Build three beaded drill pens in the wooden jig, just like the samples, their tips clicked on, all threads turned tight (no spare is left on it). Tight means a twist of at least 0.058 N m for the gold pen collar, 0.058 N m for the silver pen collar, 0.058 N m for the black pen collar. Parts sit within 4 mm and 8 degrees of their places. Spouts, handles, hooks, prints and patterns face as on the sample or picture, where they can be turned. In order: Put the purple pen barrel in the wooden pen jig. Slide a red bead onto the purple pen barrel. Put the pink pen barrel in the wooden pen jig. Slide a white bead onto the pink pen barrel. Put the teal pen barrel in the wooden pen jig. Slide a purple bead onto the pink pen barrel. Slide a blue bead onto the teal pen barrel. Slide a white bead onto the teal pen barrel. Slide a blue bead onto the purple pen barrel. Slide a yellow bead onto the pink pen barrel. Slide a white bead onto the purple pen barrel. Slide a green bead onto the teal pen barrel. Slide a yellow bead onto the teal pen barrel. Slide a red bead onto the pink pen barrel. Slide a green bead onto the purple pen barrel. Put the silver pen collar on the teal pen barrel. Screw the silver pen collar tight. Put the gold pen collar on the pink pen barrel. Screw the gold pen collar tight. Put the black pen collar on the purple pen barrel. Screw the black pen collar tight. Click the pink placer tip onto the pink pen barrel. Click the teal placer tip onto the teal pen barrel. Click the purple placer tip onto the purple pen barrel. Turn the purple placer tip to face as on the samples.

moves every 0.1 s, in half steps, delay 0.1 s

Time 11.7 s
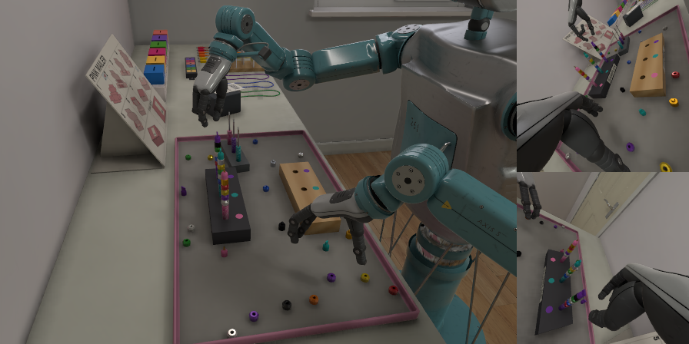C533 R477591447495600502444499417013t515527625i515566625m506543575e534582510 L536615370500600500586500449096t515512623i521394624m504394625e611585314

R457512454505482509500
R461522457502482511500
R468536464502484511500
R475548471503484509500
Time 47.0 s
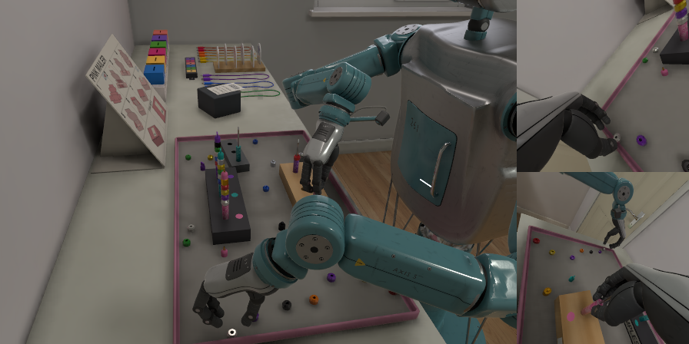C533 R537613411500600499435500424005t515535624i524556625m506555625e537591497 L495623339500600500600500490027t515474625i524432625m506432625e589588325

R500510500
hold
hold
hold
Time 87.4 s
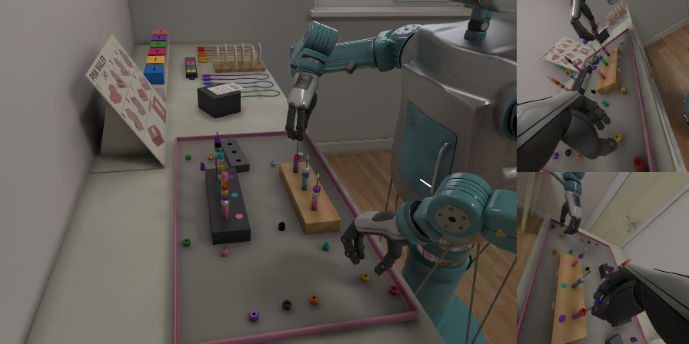C533 R531600450500600499449499414008t515536624i524558625m506560625e542584537 L555623369500600500570500429026t515474624i524433626m506432625e629570309

R500512500
R500510500
R500506500
hold
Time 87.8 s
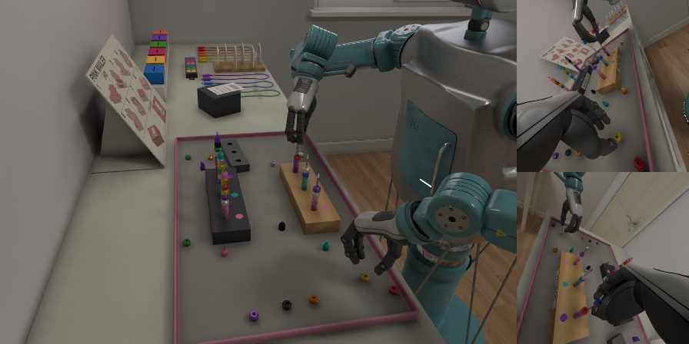C533 R530603450500600499449499414008t515536624i524558625m506560625e543585537 L555623369500600500570500429026t515474624i524433626m506432625e629570309

hold
R500508500 L502512500
R500516500 L502524500
R500528500 L502534500
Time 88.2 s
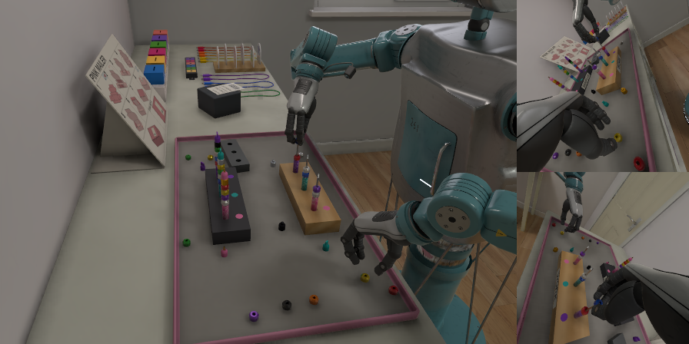C533 R531604450500600499449499414008t515536624i524558625m506560625e543586538 L555625369500600500570500429026t515474624i524433626m506432625e630570309

R500538500 L500534500
R500534498 L500528500
R502522498 L500518500
R500510500 L500508500
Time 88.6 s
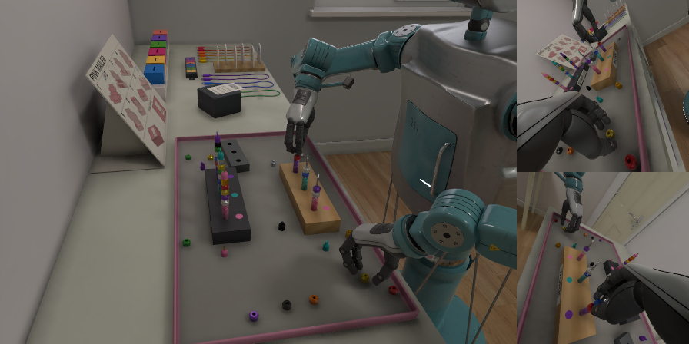C533 R531611450500600499449499414008t515536624i524558625m506560625e545589539 L555631369500600500570500429026t515474624i524433626m506432625e629573310

R500504500
hold
Rt500508497i499497499m500495498 Lt500497500i500504500m500503500
Rt500503499i500499499m500498499 Lt500495500i500506500m500505500
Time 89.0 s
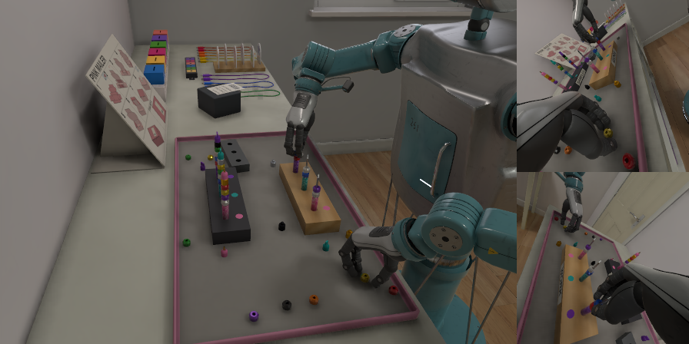C533 R531612450500600499449499414008t515536624i524558625m506560625e545590539 L555632369500600500570500429026t515474624i524433626m506432625e629573310

Rt500499500i500501500m500501500 Lt500495500i500506500m500505500
Rt500499500i500501500 Lt500496500i500506500m500505500
Rt500498500i500502500m500502500 Lt500496500i500506500m500505500
Rt500498500i500502500m500503500 Lt500496500i500505500m500505500
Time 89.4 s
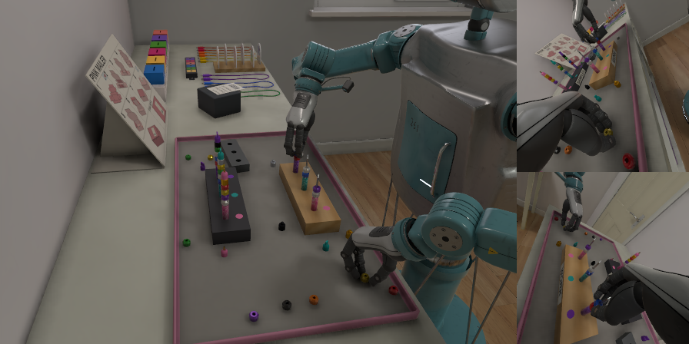C533 R531612450500600499449499414011t515534625i524560625m506561626e545590539 L555632369500600500570500429014t515468624i524440626m506439625e629573310

Rt500494500i500506500m500506500 Lt500496500m500505500
Rt500492500i500507500m500506500 Lt500497499i499503499m500501499
Lt501493497i499504498m500502498
Lt501490497i499505498m500503498
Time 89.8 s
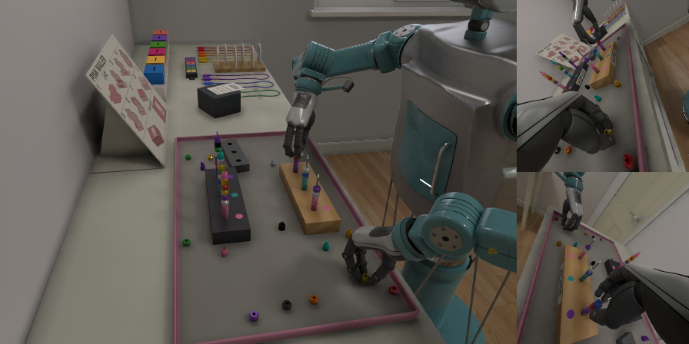C533 R531611450500600499449499414026t515527625i524567625m506568626e545590539 L555632369500600500570500429010t515467624i524443626m506441625e629573310

Rm501500500 Lt501490497m500504498
Lt501490497i499505498m500505498
hold
hold
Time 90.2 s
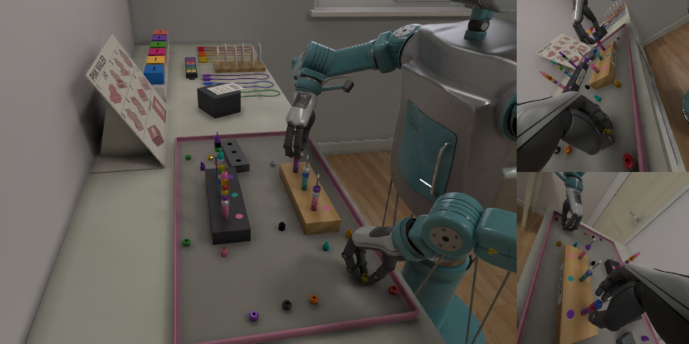C533 R531611450500600499449499414027t515526625i524568625m507568626e545590539 L555632369500600500570500429008t515465624i524444625m506441625e629573310

hold
R500492500
R500478500500498500500
R500458500500496500500
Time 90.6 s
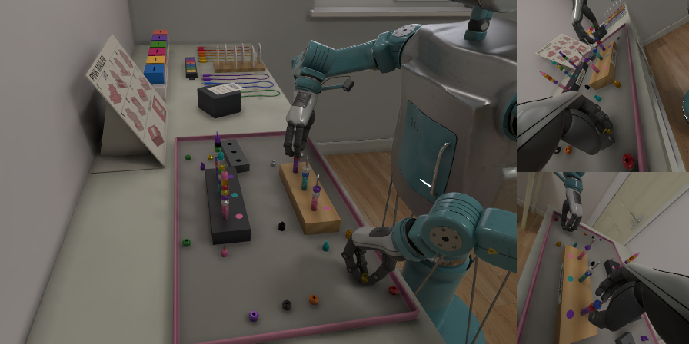C533 R531610450500600499449499414027t515526625i524568625m507568626e545589539 L555632369500600500570500429008t515465624i524444625m506441625e629573310

R500440502500492500500 L500498500
R501428506500488500500 L500492502
R504428513500486500500 L497482506
R506452525500488500500 L491466519
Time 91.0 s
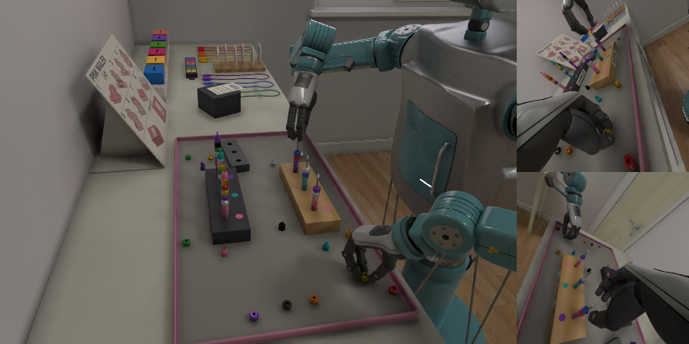C533 R531596451500600499456499410027t515526625i524568625m507568626e542581537 L555630369500600500570500429008t515465624i524444625m506441625e629573310

R508482538502490500500 L484454532
R510520548500490500500 L477442549e445550513
R510548557500488500500 L471436562e419560520
R513566565500484498500 L468434569
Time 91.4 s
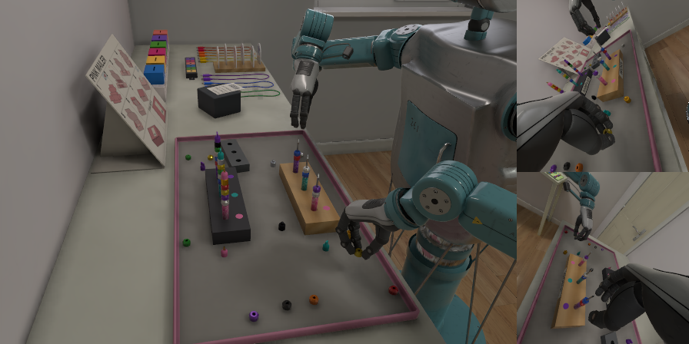C533 R533598460499600499463499407027t515526625i524568625m507568626e548582548 L551619379500600500570500429008t515465624i524444625m506441625e619583312

R514574569500482500500 L467434573
R514578569500482500500 L467434575
R515578568500482500500 L465436575
R510570557500484500500 L465442575
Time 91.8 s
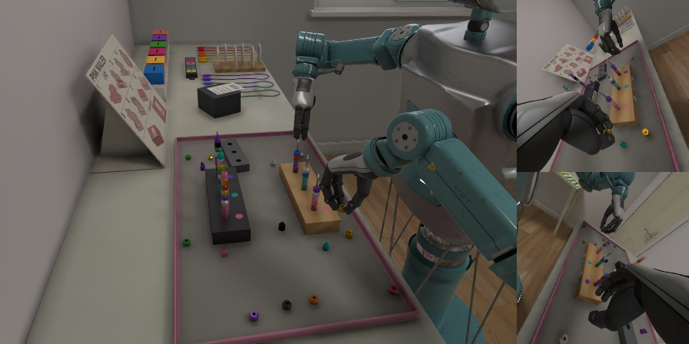C533 R536612473500600499474499403027t515526625i524568625m507568626e561584560 L545606392500600500570500429008t515465624i524444625m506441625e600589319

R509558544502488500500 L465448573
R507540528 L470462566
R504524515500498500500 L477478553
R501512506 L484498534
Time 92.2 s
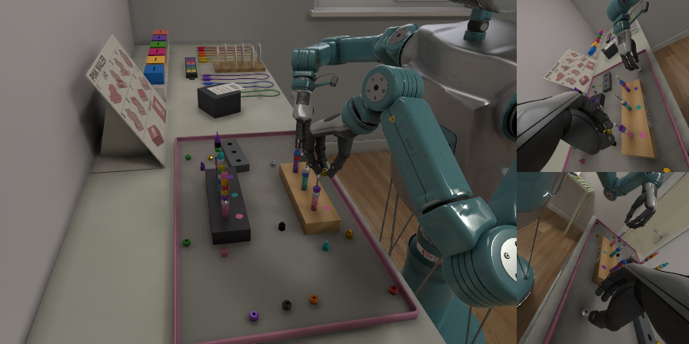C533 R537623481500600500481500402027t515526625i524568625m507568626e572582568 L538597407500600500570500429008t515465624i524444625m506441625e579588332

L491510517
R500502500 L497510506
hold
L500502500
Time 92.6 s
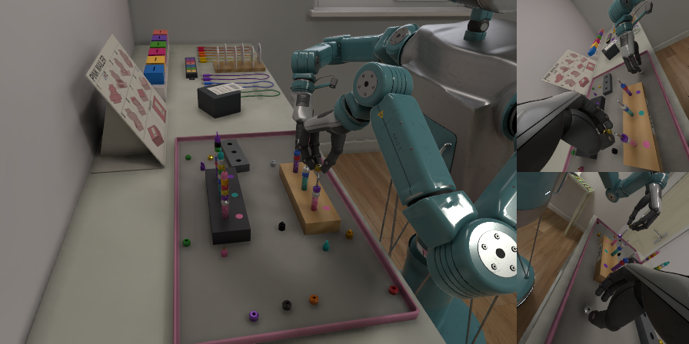C533 R537624482500600499482499402027t515526625i524568625m507568626e573581569 L536598410500600500570500429008t515465624i524444625m506441625e575588336

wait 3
L502502500
L503504505
L505506507
L505508507
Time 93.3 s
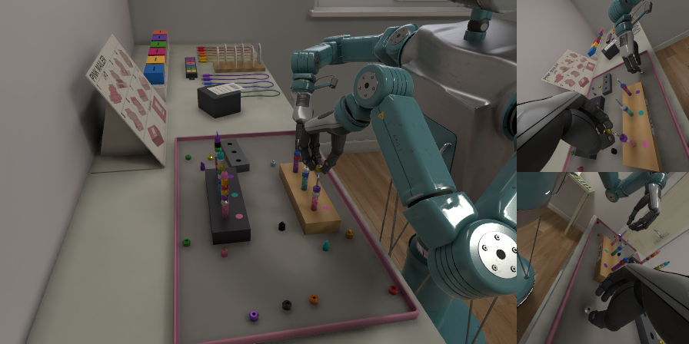C533 R537624482500600499481499402027t515526625i524568625m507568626e573581569 L536599410500600500570500429008t515465624i524444625m506441625e575589336

L504510503
L502510500
L500510500
L500512500
